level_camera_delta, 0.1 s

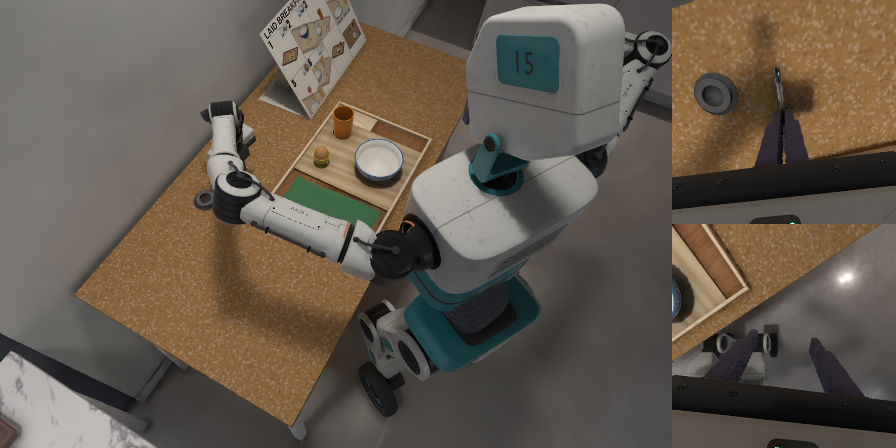R 415 953 896, 0 100 0, 93 0 36, 80. L -252 1085 768, -1 100 1, 57 0 82, 5. Base. Camera 1116, 2 87 50, 100 -2 0

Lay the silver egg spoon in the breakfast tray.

R500500500 L510460504500515499495 B500500500
